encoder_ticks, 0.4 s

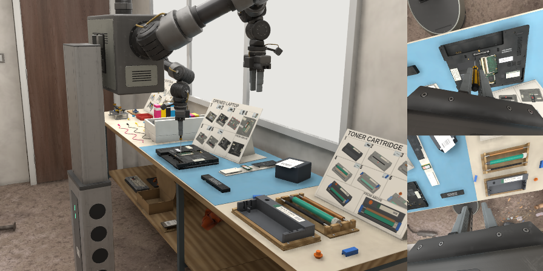R joints 128 40 -124 123 -69 20 -12, 449 -290 1242, 0 0 -100, -1 -100 0, 30. L joints 72 42 -102 112 -72 -22 129, 413 280 956, 1 0 -100, 47 88 1, 14. Torso joints 931. Base. Camera -498 -1609 1457, 47 85 -24, 88 -48 0
3507,2504,642,3446,1267,2274,1915,30,2863,2531,885,3322,1232,1798,3519,14,931,0,0,2048

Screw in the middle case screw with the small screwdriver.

3506,2502,642,3444,1267,2275,1914,30,2892,2519,831,3321,1268,1807,2991,0,931,0,0,2048
